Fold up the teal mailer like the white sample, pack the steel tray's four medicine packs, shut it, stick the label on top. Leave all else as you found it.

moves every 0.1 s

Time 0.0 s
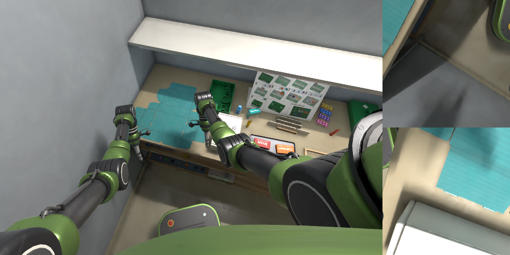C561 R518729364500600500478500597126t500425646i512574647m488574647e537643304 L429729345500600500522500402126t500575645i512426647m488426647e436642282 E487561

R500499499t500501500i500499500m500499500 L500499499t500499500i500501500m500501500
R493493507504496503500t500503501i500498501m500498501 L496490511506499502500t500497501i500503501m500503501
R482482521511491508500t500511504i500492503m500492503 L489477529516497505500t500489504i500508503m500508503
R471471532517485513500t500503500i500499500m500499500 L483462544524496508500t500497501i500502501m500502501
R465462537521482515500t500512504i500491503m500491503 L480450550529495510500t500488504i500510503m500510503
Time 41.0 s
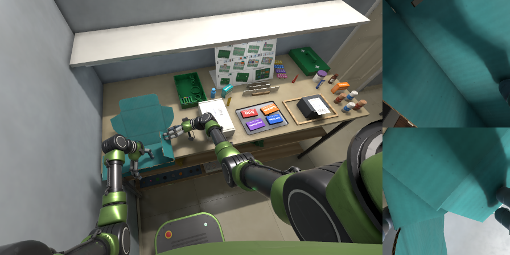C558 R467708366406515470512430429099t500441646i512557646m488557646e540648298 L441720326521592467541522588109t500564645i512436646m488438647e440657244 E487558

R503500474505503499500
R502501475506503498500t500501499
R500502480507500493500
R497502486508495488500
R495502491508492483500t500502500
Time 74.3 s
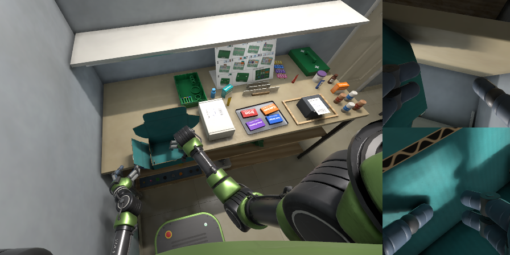C558 R480721352450583524414449499027t500478645i512522646m488523647e542657269 L423712323498546589401514491053t500536646i512466646m488466647e445651196 E487558

L533473522490512490500
L535478524487510491500
L536483524483507492500m500498500
L535487523480504492500
L533492522478501493500i500499500m500499500
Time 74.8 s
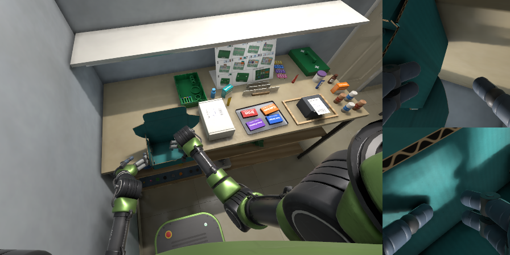C558 R480721352450583524414449499027t500478645i512522646m488523647e543657269 L437702331517560578404527500054t500536646i512466646m488464647e443654203 E487558

L531498522477498494500m500501500
L528506524476496496500i500498500m500501500
L526514525476493496500i500495501
L523523525476492497500i500493502
L520531524477492497500i500491502
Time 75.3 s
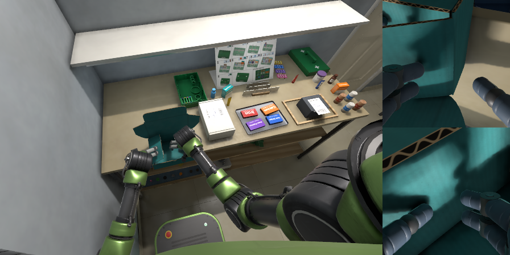C558 R480721352450583524414449499028t500478645i512522646m488523647e543657269 L447704338519578560406532488052t500536646i512470645m488465647e443658225 E487558

Rt500473504 L514535518479496498500i500492502
L508535512482499499500t500499500i500498501
L503531507484502500500t500496499i500506499m500503499
L500526504485503502500t500494499i500509499m500504500
L498520503486503504500i500508499m500504500
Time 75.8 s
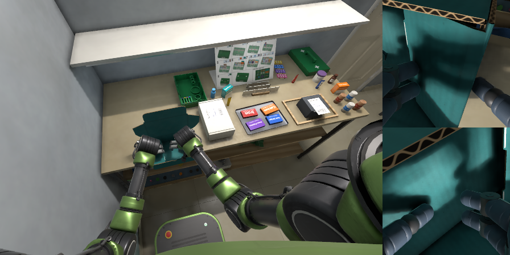C558 R480721352450583524414449499027t500478645i512522646m488523647e542657269 L452717343519591536407528477050t500533645i512466646m488467646e445658242 E487558

L498515502487503506500t500496500i500506500m500504500
L498510502488502507500t500496500i500506500m500504500
L497507502488502507500t500496500
L496506501489501507500t500496500i500506500m500504500
L495506501491501506500t500496499i500506499
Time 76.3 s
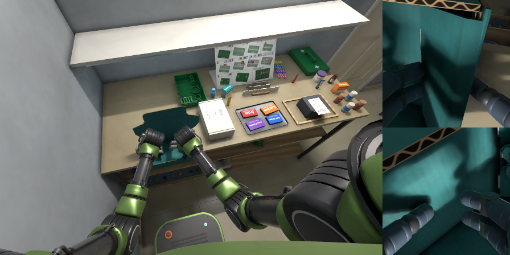C558 R480721352450583524414448499027t500478645i512522646m488523647e542657269 L451721343513597522405518476040t500528645i512471646m488471646e447656252 E487558

L494505501493501505500t500496499i500506499m500504499
Rt500471503 L494504500494501505500i500506499
L495503500t500497500m500504500
L496502500t500496500i500506500m500504500
L497501500500500499500t500496499i500506499m500505499
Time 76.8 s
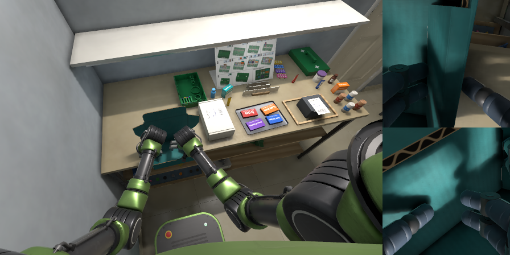C558 R480721352450583524414448499027t500478645i512522646m488523647e542657269 L449723343506599513403509476030t500523644i512475646m488475646e448655256 E487558

L497500500501500496500t500495499i500508499m500506499
L496500500501500494500t500495499i500509498m500507499
L496500500502500493500t500495499i500510498m500508499
L496500500502500492500t500494499i500510498m500508499
L496500500502500492500t500494498i500511497m500509497
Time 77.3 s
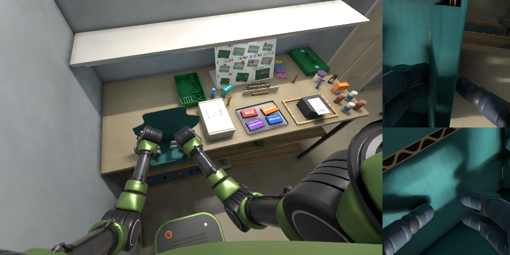C558 R480721352450583524414448499027t500478645i512522646m488523647e542657269 L448722342513598514404517476022t500517643i512477647m488477646e446656254 E487558

L496499500502500492500t500494498i500513497m500511497
L495499500502500492500t500493498i500514496m500512496
L496499500502500492500t500493498i500515496m500513496
L496499500502500492500t500492498i500515495m500514496
L496499500502500492500t500492497i500516495
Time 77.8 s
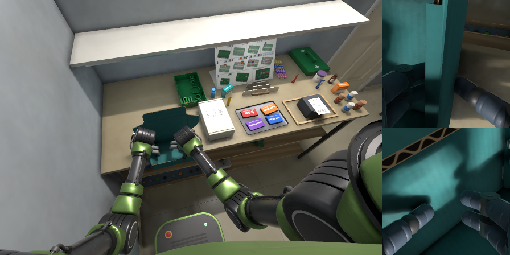C558 R480721352450583524414448499027t500479644i512522646m488523647e542657269 L448722342524596517407527477020t500515643i512478647m488478647e445656252 E487558

L497499500502500492500t500491497i500517494m500515495
L497499500502499492500t500491496m500516494
L497499501502499492500t500490496i500518494
Lm500517494
Rt500470503 Lt500487495i500518493m500517494
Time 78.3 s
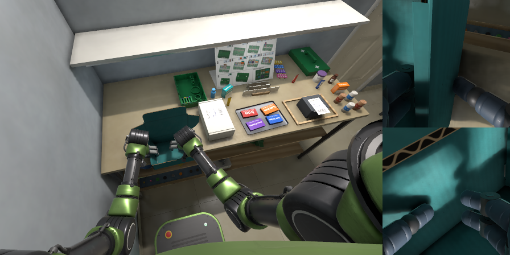C558 R480721352450583524414448499027t500478645i512522646m488523647e542657269 L448722342533593519410537477015t500514642i512481647m488481646e444656250 E487558

L498498501501500498500t500487494i500517493m500517494
Lt500486494i500517493
Lt500485494m500516494
L499498501t500484493i500515494
Lt500483493i500515494m500515494
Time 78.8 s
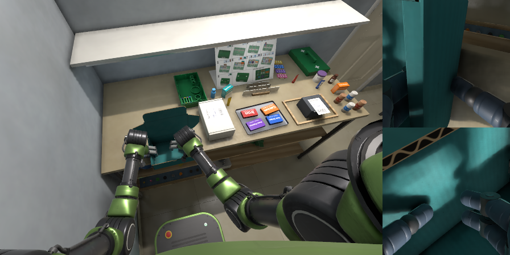C558 R480721352450583524414448499027t500478644i512522646m488523647e542657269 L447722342534592519410538477008t500512642i512487645m488486645e444657250 E487558

Lt500482491i500514494m500514494
Lt500482491i500514494m500514494
Rt500472504 L501498501500500501500t500481491m500515494
L501500501498500506500t500483492i500513495m500513495
R501512499 L502501502497500512500t500484492i500512495m500512495
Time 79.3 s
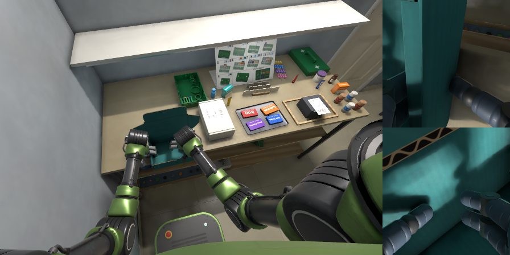C558 R480721352450583524414449499028t500478645i512522646m488523647e543657269 L447722342532593519409535477004t500510642i512489645m488488645e444657250 E487558

R501507499 L503503502496500517500t500481490i500514494m500515493
R501501500 L503504504495501519500t500483491i500513494m500514494
R500500508 L501503512496501515500t500480489i500516493m500516493
R500502518 L498503521t500478487i500518492m500518492
R499504529t500478501 L495503531t500477486m500518491
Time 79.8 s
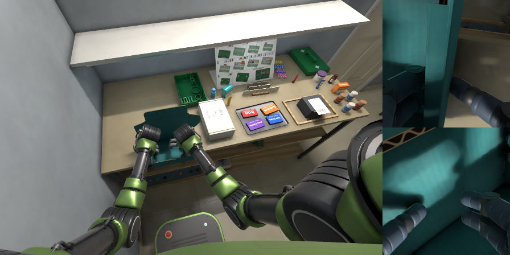C558 R479720355450583523414448500035t500470647i512522646m488523647e542657270 L447723346513598514404517477003t500510642i512490645m488489645e446655256 E487558

R497506535500501500500t500481501 L493503536t500476486i500519491m500520491
R496506537t500484501 L493503537500501501500
R496507534t500486501 L493503534t500482490i500514494m500515493
R497507524t500488501 L495503524t500494497i500505498m500506498
R499506514500500501500t500490501 Lt500501500i500499500m500499500
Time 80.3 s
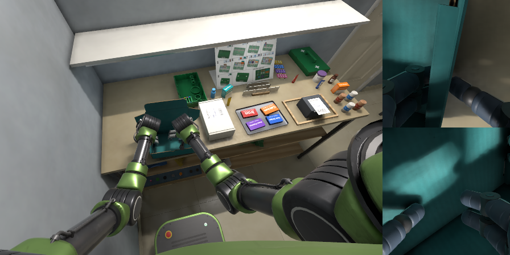C558 R478720366450584524414449501036t500469647i512522646m488523647e536654280 L445723358513598514404516478004t500510642i512490645m488488645e447650269 E487558

R500506506t500491501 Lt500502500i500498500m500498500
Rt500493501 Lt500503500i500497500m500497500
Rt500494501 Li500497500
Rt500495501 Lt500502500m500498500
Rt500496501
Rt500497501 L500497499i500498500
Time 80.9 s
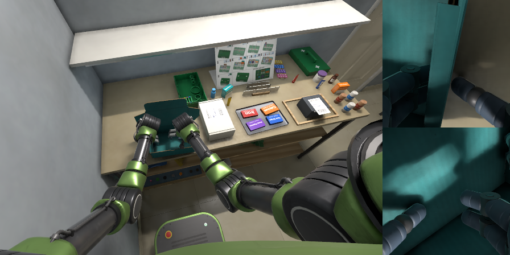C559 R478720367450583524414448501035t500470647i512522646m488523647e536654281 L445723358512598514404515478011t500514642i512486645m488484645e447650270 E487558

Rt500498501 L499484500499500500500t500503502i500496501m500498501
Rt500499501 L499469500497500501500t500505502i500496501m500497501
Rt500500501 L498456500496501501500t500506502i500496501m500497501
Rt500500501 L497452499495501500500t500504502i500497501m500497501
Rt500500501 L492459498494501499500t500503502
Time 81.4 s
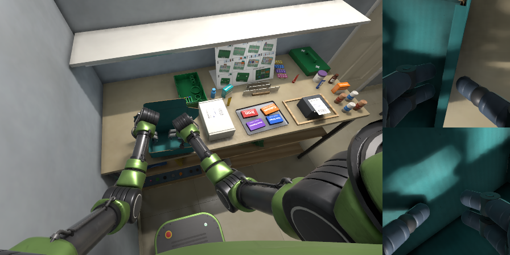C559 R478720367450583524414448500031t500474646i512522646m488523647e536654280 L444712358512599511403514478021t500519644i512481646m488481646e447649270 E487558

Rt500499500 L488470497494501498500t500502501
L488485497
Rt500498500 L491497497
Rt500498500 L495506498499500500500
L499510499
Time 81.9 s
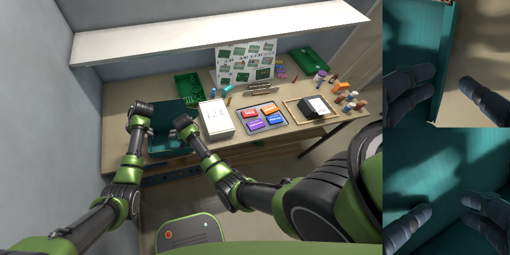C559 R478721366449583524415448500029t500476646i512522646m488523647e536654280 L441706357514599505404514478024t500521645i512480646m488480646e446649271 E487558

L500508499
L501505499
hold
hold
hold
hold
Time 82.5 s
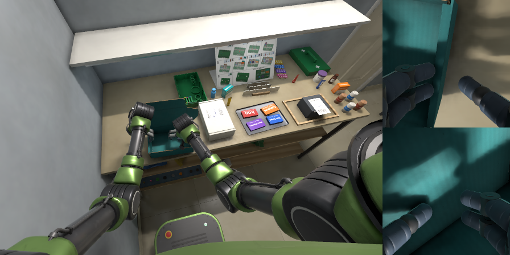C559 R478721366449583524415448500029t500477645i512522646m488523647e536654280 L441708357513599505404514478024t500521645i512480646m488480646e446649271 E487558

hold
L500499499
L500498497
hold
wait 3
L499496500500504500500
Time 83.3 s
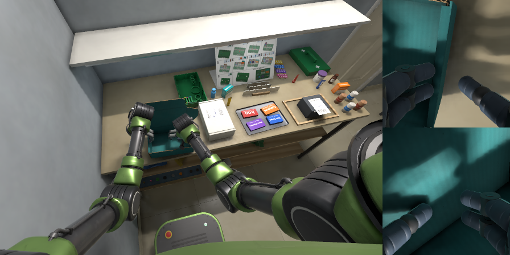C559 R478721366449583524415448500028t500477645i512522646m488523647e536654280 L441708356513599505404514478024t500521645i512480646m488480646e446649271 E487558

L498493501500507500500
L496493501500507500500
L496496500
L497502499
L498506499
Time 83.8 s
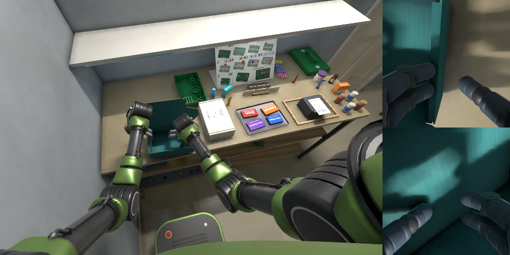C559 R478721366449583524415448500028t500477645i512522646m488523647e536654280 L439706357514599504402514484024t500521645i512480646m488480646e445649271 E487558

hold
hold
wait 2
L501505499
L501509499
L501513499i500500501
